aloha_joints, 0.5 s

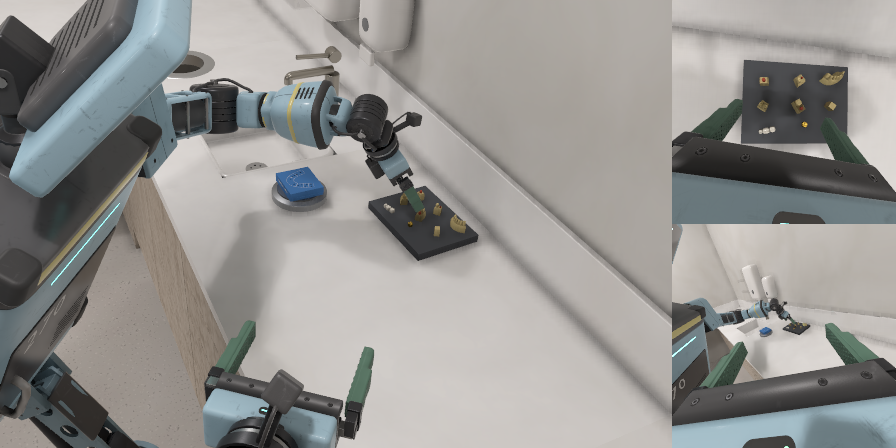R joints 76 38 -15 104 -59 72 -36, 489 -151 400, 3 100 -7, 100 -3 1, 110. L joints 35 70 -3 93 -128 73 37, 503 624 82, 42 26 -87, 52 -85 -1, 110. Torso joints 414. Base. Camera 604 -612 917, -16 78 -61, 97 23 5
[0.603, 1.216, -0.053, 1.629, -2.229, 1.281, 0.646, 1.00, 1.320, 0.657, -0.258, 1.824, -1.024, 1.255, -0.634, 1.00, 0.414, 0.000, 0.000, 0.000]

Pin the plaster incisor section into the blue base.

[0.721, 1.162, -0.132, 1.579, -2.282, 1.314, 0.651, 0.64, 1.321, 0.656, -0.258, 1.822, -1.024, 1.256, -0.635, 1.00, 0.414, 0.000, 0.000, 0.000]
